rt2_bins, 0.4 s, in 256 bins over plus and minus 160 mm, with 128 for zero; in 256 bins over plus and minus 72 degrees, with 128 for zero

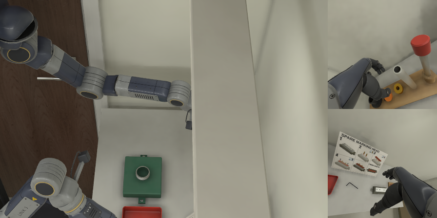R 566 -174 402, 0 0 -100, 100 0 0, 96, tips 15 -12 123, 21 106 124, 4 106 125, -13 107 122, -28 104 102. L 666 411 144, 11 4 -99, -89 -45 -11, 52, tips 15 -13 124, 24 -80 125, 6 -80 125, -9 -40 66, -21 -39 60. Base. Camera 918 -650 1664, -24 56 -79, 91 42 2

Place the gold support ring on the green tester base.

0 128 128 128 128 128 128 0 128 128 128 128 128 128 128 128 128 128 128 128 128 128 128 127 131 73 125 138 128 119 128 128 128 128 128 128 128 128 128 128 128 128 128 128 128 128 128 128
